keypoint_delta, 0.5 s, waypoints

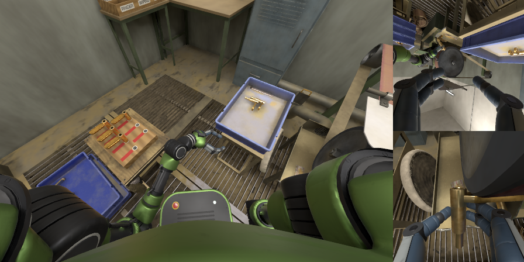R 638 791 150, 42 74 52, 80 -3 -60, 20, tips 0 -19 144, 12 19 147, -12 17 146. L 118 591 300, 94 35 1, -2 3 100, 52, tips 0 35 146, 12 -34 146, -12 -34 147. Base. Head -4 58. Camera 1284, 0 85 53, 100 0 0

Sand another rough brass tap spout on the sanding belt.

R496491496513499492491499509t500526489i500472487m500475488 L499500500500500504501500495t500500500i500500500m500500500 B500500500 E495499
